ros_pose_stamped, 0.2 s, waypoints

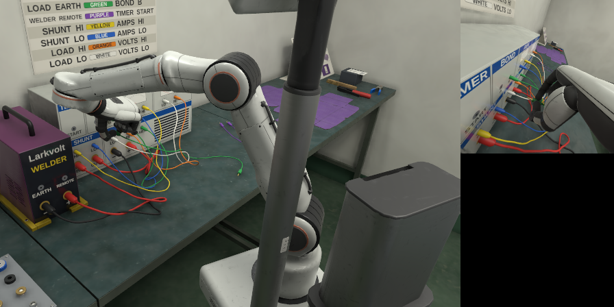R 633 275 173, 32 -5 -94, 35 -92 17, 0, tips 26 53 154, 26 78 156, 9 64 88, -14 62 78, -32 60 71. Base. Camera -440 486 717, 75 -44 -49, -47 -88 8
pose: {position: {x: 0.6326, y: 0.2749, z: 0.1734}, orientation: {x: 0.967, y: 0.193, z: 0.156, w: 0.057}}
gripper: {position: 0.0000}
thumb: {thumb_x: 0.0257, thumb_y: 0.0533, thumb_z: 0.1538}
index: {index_x: 0.0261, index_y: 0.0784, index_z: 0.1562}
middle: {middle_x: 0.0095, middle_y: 0.0639, middle_z: 0.0884}
ring: {ring_x: -0.0144, ring_y: 0.0620, ring_z: 0.0784}
little: {little_x: -0.0315, little_y: 0.0598, little_z: 0.0712}
base: {forward: 0.0000, left: 0.0000, turn_left: 0.000}

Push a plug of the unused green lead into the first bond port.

pose: {position: {x: 0.6512, y: 0.2833, z: 0.1734}, orientation: {x: 0.967, y: 0.193, z: 0.156, w: 0.057}}
thumb: {thumb_x: 0.0272, thumb_y: 0.0629, thumb_z: 0.1488}
index: {index_x: 0.0278, index_y: 0.0694, index_z: 0.1511}
middle: {middle_x: 0.0095, middle_y: 0.0639, middle_z: 0.0885}
ring: {ring_x: -0.0147, ring_y: 0.0622, ring_z: 0.0781}
little: {little_x: -0.0308, little_y: 0.0595, little_z: 0.0710}
base: {forward: 0.0001, left: -0.0006, turn_left: 0.000}
